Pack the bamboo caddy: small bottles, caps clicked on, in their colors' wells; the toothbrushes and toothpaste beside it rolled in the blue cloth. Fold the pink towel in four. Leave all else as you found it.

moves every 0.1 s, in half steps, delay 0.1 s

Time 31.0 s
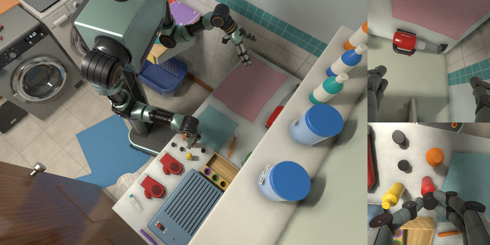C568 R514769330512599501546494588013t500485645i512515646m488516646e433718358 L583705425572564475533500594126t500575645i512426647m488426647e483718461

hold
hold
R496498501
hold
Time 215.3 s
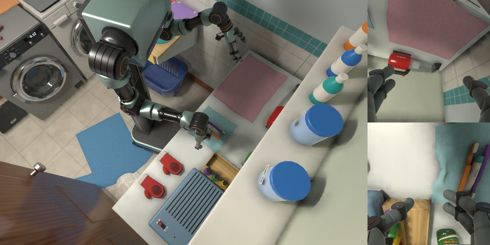C568 R528763328518598493554496584045t500468645i512531646m488530646e443716359 L574718437560577479533500594107t500563646i512439647m488439647e477716473

R521448465487492488500 L467534510504500511500t500492500
R521448469489492487500 L470532511504500511500t500493500i500508500m500508500
R518446474488492485500 L470534511504500511500t500493500i500504500m500504500
R515446482488492485500 L470536511504500511500t500493500i500508500m500508500
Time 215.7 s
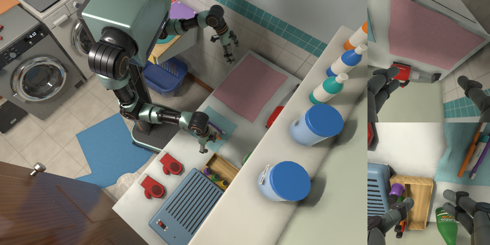C568 R533752320529595486549499587045t500468645i512531646m488530646e443716353 L568726439554582481533500594090t500554646i512446647m488446647e471716474

R511446488490494484500 L470534511505500513500t500494500i500505500m500505500
R511442490491494482500 L467534510505500515500t500494500i500508500m500508500
R512442492493494479500 L469534509505500515500t500494500i500505500m500505500
R511442490493494481500 L469536509505500515500t500493500i500508500m500508500
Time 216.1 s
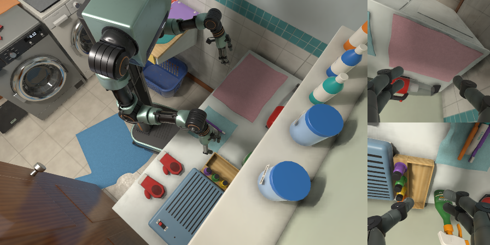C568 R536740316541589480544500590045t500468645i512531646m488530646e442716350 L561734441545588484533500594076t500547646i512453647m488453647e467715475

R510442492491494482500 L469538509505500515500t500494500i500505500m500505500
R510440492491494482500 L471538508505500515500t500493500i500508500m500508500
R509438497491494482500 L471538508505500515500t500496500i500505500m500505500
R509436497491494480500 L469538509506500517500t500495500i500508500m500508500
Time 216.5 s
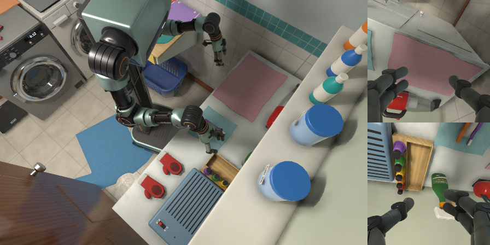C568 R539728314553582478540499592045t500468645i512531646m488530646e439716346 L555742443535593488533500594062t500539646i512460647m488460647e464714475

R510438499493494479500 L467538510506500517500t500495500i500505500m500505500
R509438501493494481500 L470538511505500515500t500495500i500505500m500505500
R508444504492496484500 L474536509505500513500t500495500i500505500m500505500
R506450504493496486500 L477532508504500511500t500495500i500505500m500505500
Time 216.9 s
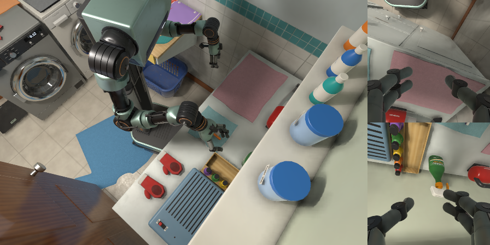C568 R542715314565572476536499593045t500468645i512531646m488530646e438715341 L549751444524597492533500594049t500534646i512467647m488467647e462714475

R504460505496496489500 L481524507503500509500t500495500i500505500m500505500
R504470505497498491500 L484516503502500506500t500496499i500503499m500503499
R501484502 L492508501501500504500t500488497i500509498m500509498
L496502501t500496499i500503499m500503499
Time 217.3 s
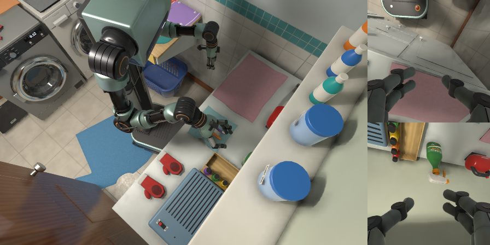C568 R544706314572565475533500594045t500468645i512531646m488530646e439715340 L545757446517598494533500594039t500528646i512472647m488472647e461713475

Lt500490497i500508498m500508498
R499498503 Lt500504501i500498501m500498501
hold
hold
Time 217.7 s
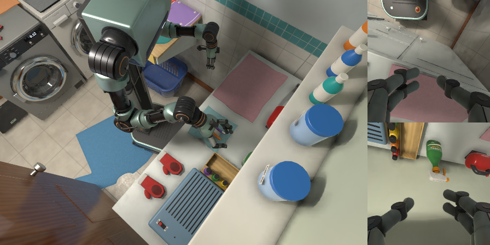C568 R544705314572564474533500594045t500468645i512531646m488530646e439715340 L544757446516599494533500594024t500520643i512478645m488478645e461714475

R496498501 B500499499
B500495492
Lt500501501 B499488480
B498479466
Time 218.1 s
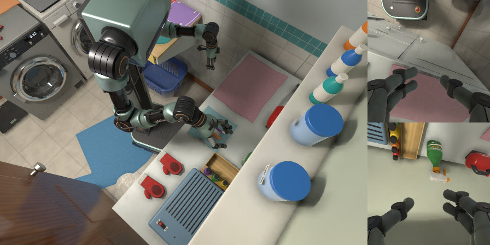C568 R543705313572564474534500594045t500468645i512531646m488530646e438715340 L545758445516599494534500594034t500526645i512475646m488475646e461714474

B497471453
B497464442
B496460434
B495456427
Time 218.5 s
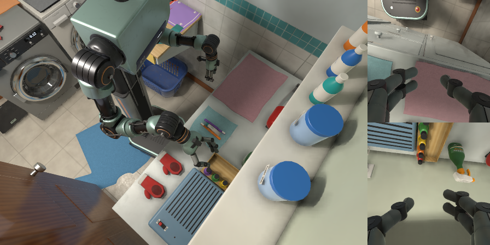C568 R523705291568564464547500589045t500468645i512531646m488530646e422715331 L542757421515599492546500589035t500527646i512475646m488475646e463713460

B495455425
B495456427
B495459432
B496464440
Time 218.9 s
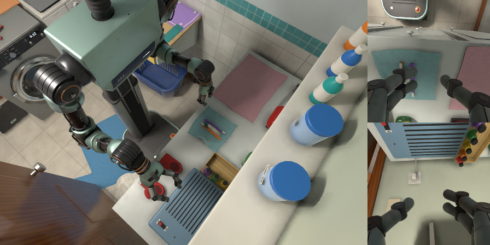C568 R484705260558564451565500576045t500468645i512531646m488530646e394715321 L531757382513599489564500576035t500527646i512475646m488475646e463713439

B497471451
B498478464
B499487478
B500495491
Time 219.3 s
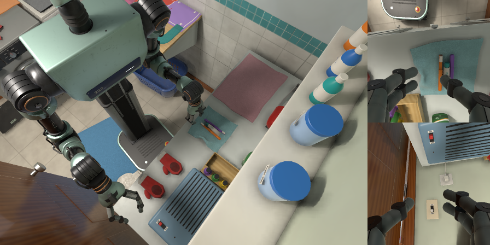C568 R452705243551564443575499566045t500468645i512531646m488530646e374715318 L517757357512599488575499566035t500527646i512475646m488475646e460714424

hold
hold
hold
hold
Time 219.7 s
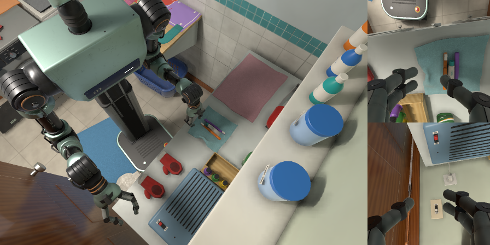C568 R450705243549564441577500564045t500468645i512531646m488530646e373715318 L517758356511599487576500564035t500527646i512475646m488475646e459714423

hold
L497502497502508501500
L498508496503516503500t500499500
L498516493506522505500i500501500m500501500
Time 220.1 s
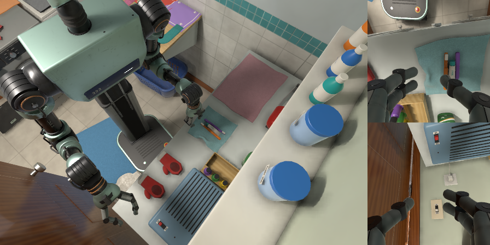C568 R449705242549564441577500564045t500468645i512531646m488530646e372715318 L516758355511599487578500563035t500527646i512475646m488475646e460714422

L496526492508528506500i500500501m500500501
L495540491508532506500t500495499i500503500m500503500
L495550491506532505500t500498500
L495558493509534505500t500494499i500504499m500504499
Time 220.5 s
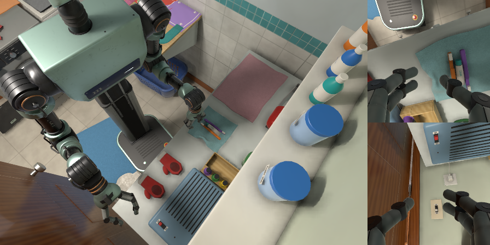C568 R450705243549564441577500564045t500468645i512531646m488530646e372715318 L516764353504599491589500546033t500525646i512475647m488475647e462715419

L498560496509532505500t500500501i500501500m500501500
L498560499506526505500t500501500
L500558500503520503500t500502500
L499552502502510501500
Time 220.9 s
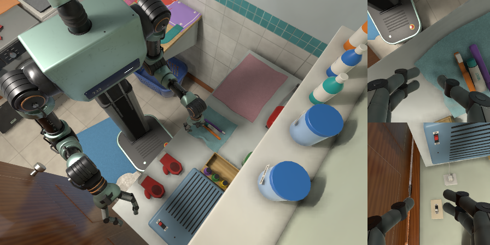C568 R450705243549564441577500564045t500468645i512531646m488530646e372715318 L515777352499600496597502525027t500522646i512478647m488478647e464716415

L499542502
L499522502
hold
hold
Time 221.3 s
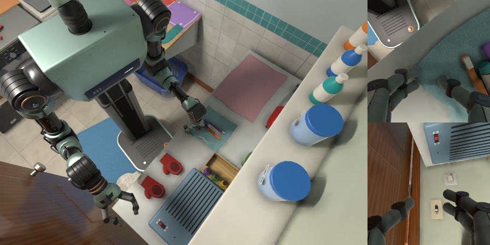C568 R450705243549564441577500564045t500468645i512531646m488530646e372715318 L515786352498600497598502521029t500523645i512478647m488478647e466716414

hold
L500502503500502500500
L502506501
L502508501
L502508501
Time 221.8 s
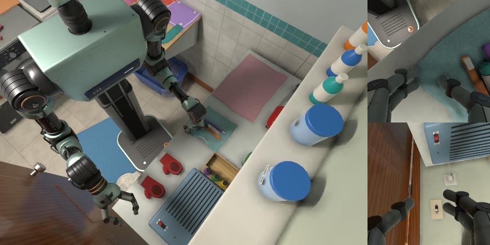C568 R450705243549564441577500564045t500468645i512531646m488530646e372715318 L515787352498600497598502520029t500523645i512478647m488478647e466716414

L502508504
L500508503
L500504503
L499498502i500501500
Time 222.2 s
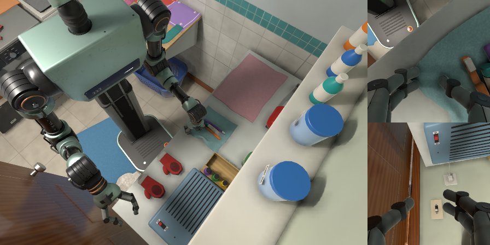C568 R450705243549564441577500564045t500468645i512531646m488530646e372715318 L516788352498600497598502520028t500523645i512477647m488478647e467716414

Lm500501500
hold
hold
Lt500500501
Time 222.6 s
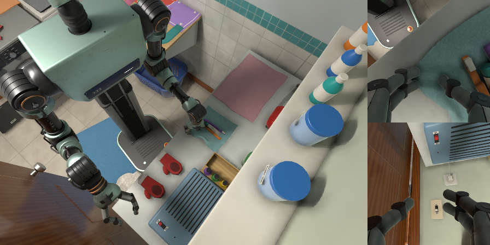C568 R450705242549564441577500564045t500468645i512531646m488530646e372715318 L516788352498600497598502520028t500523645i512478647m488478647e467716413

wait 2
L500502503
Lt500498500
Lt500495498i500503499m500503499
L500502503t500490497i500507498m500507498
L502502504t500484494i500512496m500512496
L503502503t500481492i500515495m500515495
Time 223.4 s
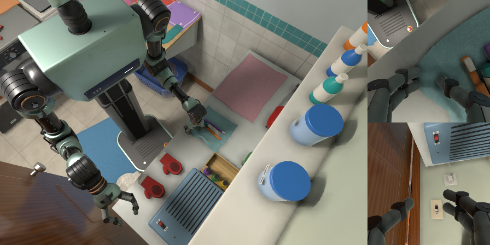C568 R450705243549564441577500564045t500468645i512531646m488530646e372715318 L516788352498600497598502520021t500519645i512480646m488480646e467716414

Lt500484493i500513496m500513496
L502500501i500510497m500510497
L503500503t500495499i500507499m500507499
L503502503
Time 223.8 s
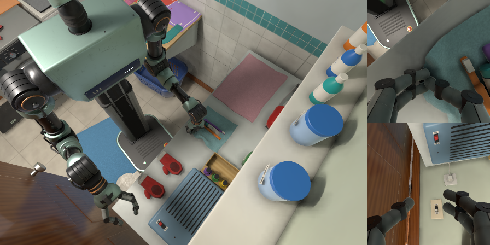C568 R450705243549564441577500564045t500468645i512531646m488530646e372715318 L516789352498600497598502520000t500502638i512494642m488494642e467716414

Lt500494499i500506499m500506499
L502504501t500493498i500507498m500507498
L503504503t500492497i500508497m500508497
Lt500492496
